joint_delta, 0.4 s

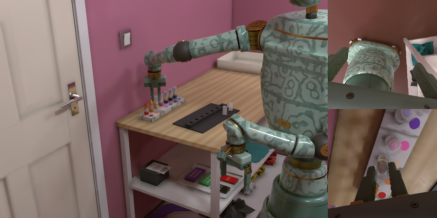R joints 81 38 114 58 -68 -80 49, 253 -740 83, -5 -6 -100, -83 56 1, 21. L joints 26 -5 -44 88 62 -135 97, 385 -4 17, 0 0 -100, 0 -100 0, 110. Torso joints 374. Base. Camera 1239 897 801, -49 -78 -38, -84 55 -4

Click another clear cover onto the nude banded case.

R489541534448505475514479 L501499500499500500500500 B500500500
